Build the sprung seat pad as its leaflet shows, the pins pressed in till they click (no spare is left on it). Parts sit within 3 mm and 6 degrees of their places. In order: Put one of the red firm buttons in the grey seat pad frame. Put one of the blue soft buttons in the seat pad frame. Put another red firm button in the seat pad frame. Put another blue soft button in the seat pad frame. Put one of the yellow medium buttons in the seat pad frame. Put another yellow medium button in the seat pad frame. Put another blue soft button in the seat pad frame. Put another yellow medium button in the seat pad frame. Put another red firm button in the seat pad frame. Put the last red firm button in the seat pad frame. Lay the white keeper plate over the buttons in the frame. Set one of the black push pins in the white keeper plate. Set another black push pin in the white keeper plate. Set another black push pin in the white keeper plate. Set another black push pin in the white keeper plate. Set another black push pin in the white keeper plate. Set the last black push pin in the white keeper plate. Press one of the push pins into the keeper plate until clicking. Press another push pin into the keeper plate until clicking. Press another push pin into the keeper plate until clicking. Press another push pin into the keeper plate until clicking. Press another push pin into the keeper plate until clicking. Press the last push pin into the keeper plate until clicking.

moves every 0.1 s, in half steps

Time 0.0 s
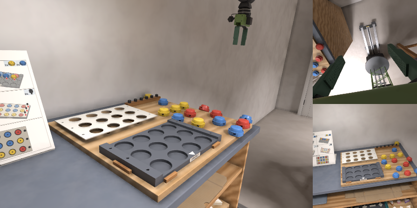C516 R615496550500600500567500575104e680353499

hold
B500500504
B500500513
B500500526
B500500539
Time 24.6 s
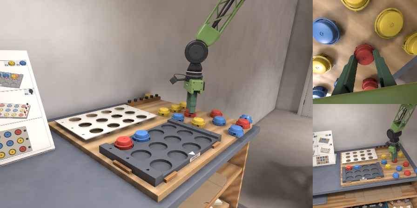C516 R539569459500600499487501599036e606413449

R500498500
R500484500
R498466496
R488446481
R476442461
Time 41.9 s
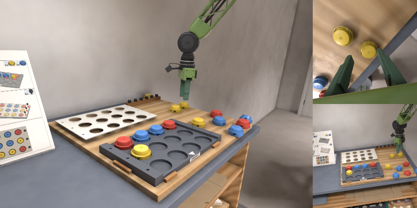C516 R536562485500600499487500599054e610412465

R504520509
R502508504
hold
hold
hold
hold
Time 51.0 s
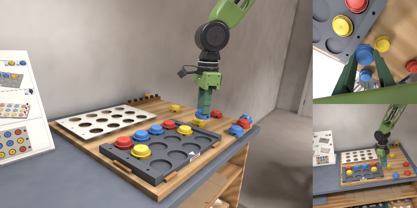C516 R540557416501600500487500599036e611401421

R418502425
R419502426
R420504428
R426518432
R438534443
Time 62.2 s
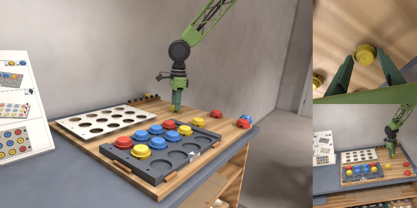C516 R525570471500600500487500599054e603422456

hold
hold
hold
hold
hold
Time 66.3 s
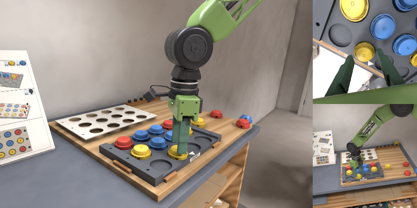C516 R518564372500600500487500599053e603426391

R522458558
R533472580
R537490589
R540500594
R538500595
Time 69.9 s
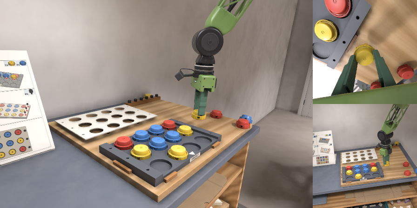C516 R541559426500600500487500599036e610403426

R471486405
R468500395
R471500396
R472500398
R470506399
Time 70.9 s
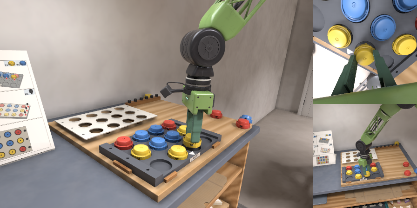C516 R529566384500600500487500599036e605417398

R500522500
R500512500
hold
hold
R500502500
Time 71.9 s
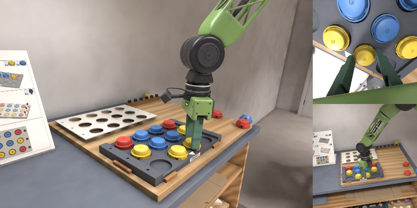C516 R529569384500600500487500599048e604419398

R500484500
R504468503500500500506
R524458522
R545458542
R564472557
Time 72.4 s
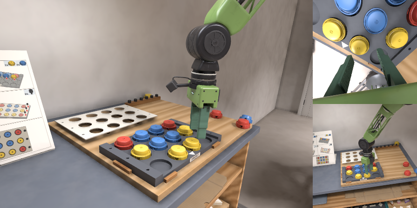C516 R534561388500600500487500599054e608410401

R572490565
R577500569
R577500569
R576498567
R576500567
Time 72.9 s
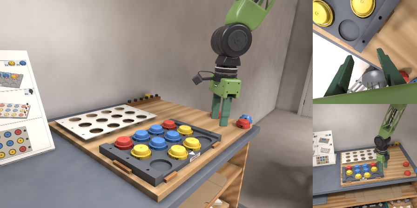C516 R554559406500600500487500599054e614397412

R574500568
R576500567
R576500567
R576500567
R573506566
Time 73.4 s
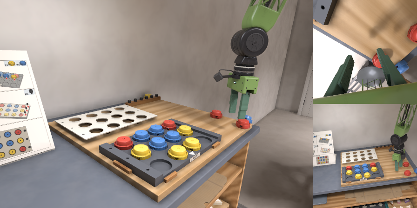C516 R575559425500600500487500599054e619389425

R568514560
R546522540
R521528519
R505518506
hold
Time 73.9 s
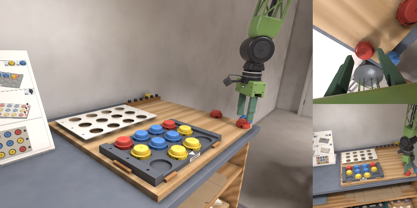C516 R586565434500600500487500599054e618390433

hold
R500502500
R500502500
hold
R499506498
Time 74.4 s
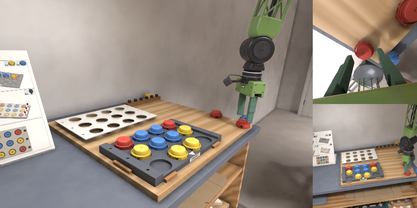C516 R586565434500600500487500599054e618390433

R498516496
R498522496
R499522498
R500516500
hold
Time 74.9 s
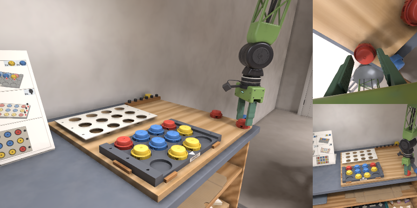C516 R585569434500600500487500599054e615395433

hold
R500500500500500500473
hold
hold
hold
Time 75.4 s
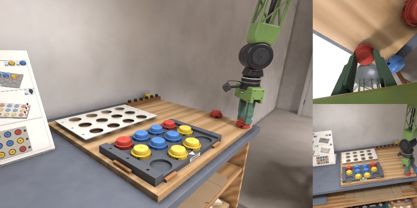C516 R586570434500600500487500599037e615395433

hold
hold
R500496500
R500482500
R496464497
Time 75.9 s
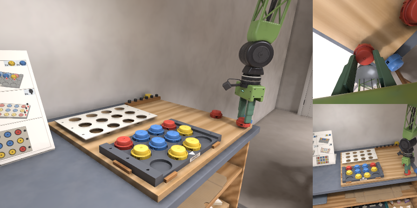C516 R585567434500600500487500599037e616393432

R481448485
R465442470
R443460452
R427484438
R418500434
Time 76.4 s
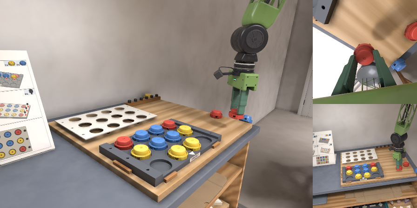C516 R571557422501600500487500599037e620388424

R418500434
R420498433
R419502431
R417502432
R419504435
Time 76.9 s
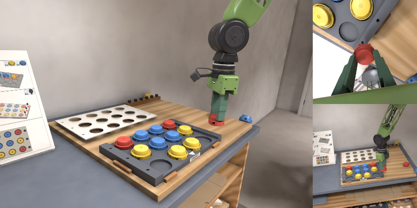C516 R549557404501600500487500599036e614397412

R432524444
R447540457
R471542477
R492536493
R500528500
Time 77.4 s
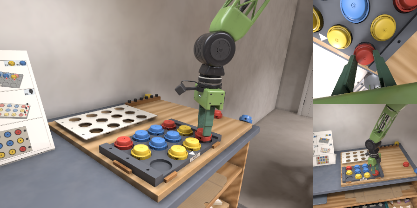C516 R539566396500600500487500599036e607410405

R501524502
R501514502
hold
hold
R500502500
R500500500
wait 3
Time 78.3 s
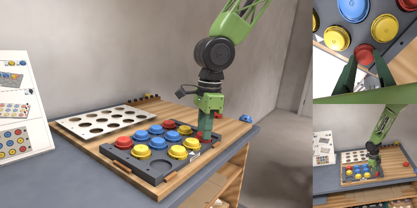C516 R539568396500600500487500599036e606412405

R500500500500500500511
hold
hold
hold
hold
R500486500
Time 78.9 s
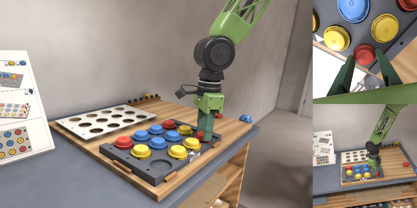C516 R539568396500600500487500599048e606412405

R501470502500500500506
R513460527
R525460559
R535470583
R541488591
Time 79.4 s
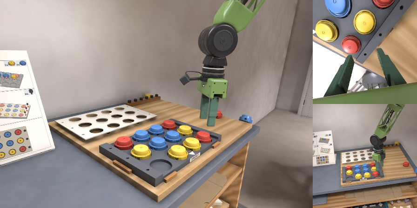C516 R544559407500600500487500599054e611402413

R543500595
R543500597
R542500598
R542500598
R542500598
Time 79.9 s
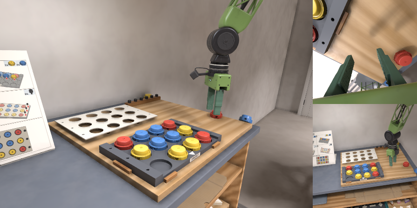C516 R556559434500600500487500599054e614396432

R543500597
R543506595
R541510591
R528520566
R515528535
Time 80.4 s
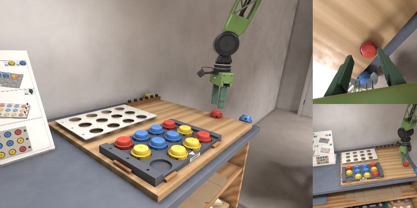C516 R567562458500600499487501599054e617395450

R504522512
hold
R500500500
hold
hold
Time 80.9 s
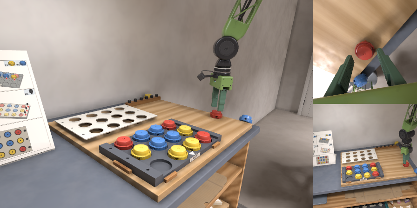C516 R567565459500600500487500599054e616397451

hold
R502510499
R501522497
R499524498
R498518501
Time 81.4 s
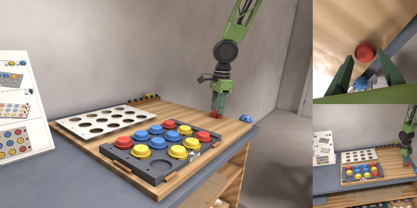C516 R567568459500600500487500599054e614400451

R500510500
hold
hold
R500500500500500500473
hold
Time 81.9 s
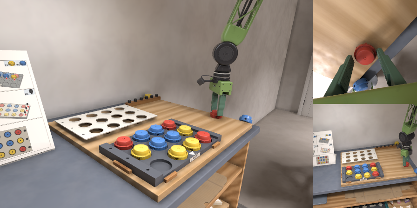C516 R567569459500600500487500599053e613401451

hold
hold
hold
hold
R500498500
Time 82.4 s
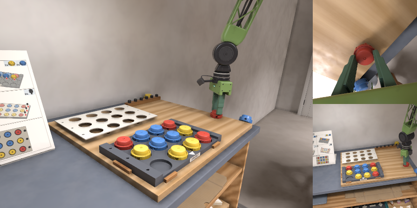C516 R567569459500600500487500599036e613401451

R500484500
R499466498
R489446483
R476440461
R462458436
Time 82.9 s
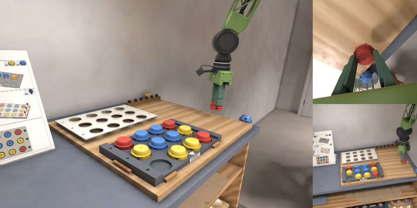C516 R564558453500600500487500599036e617394447

R451484419
R447498410
R446500409
R447500410
R447502410
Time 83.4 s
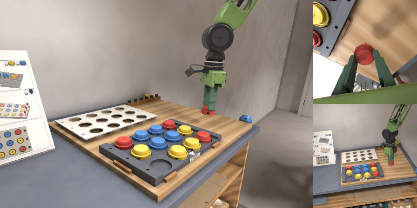C516 R549557429501600500487500599036e613397429

R447500410
R447498410
R447500410
R445502411
R445500411
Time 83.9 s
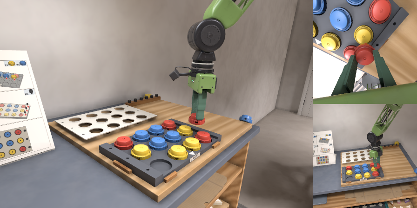C516 R534557404501600500487500599036e609405413

R447502410
R447502410
R447500410
R447500410
R447500410
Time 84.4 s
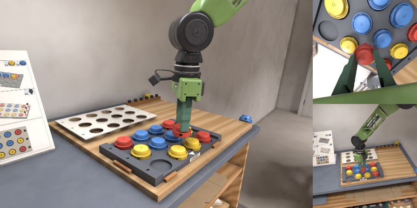C516 R519557379501600500487500599036e605417397

R447502410
R448506412
R453522423
R464538440
R480542468
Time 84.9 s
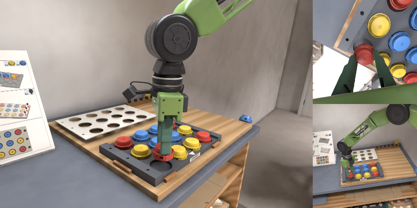C516 R507563359501600500487500599036e601435384

R493538490
R500530500
R500522500
R501512502
hold
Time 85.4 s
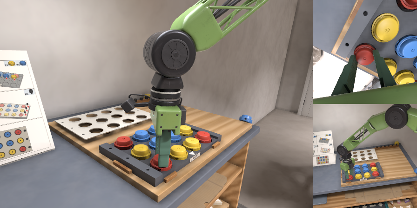C516 R507568359500600500487500599036e599440383

hold
hold
R500504500500500500512
hold
hold
hold
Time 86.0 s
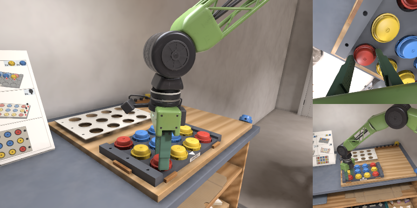C516 R507569359500600500487500599048e599441383

R500490500
R500474500
R490460516
R471456546
R455466571
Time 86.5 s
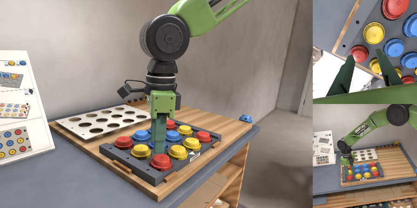C516 R503560365500600500487500599048e599437387

R448484584
R444498590
R444502590
R444502590
R442500591
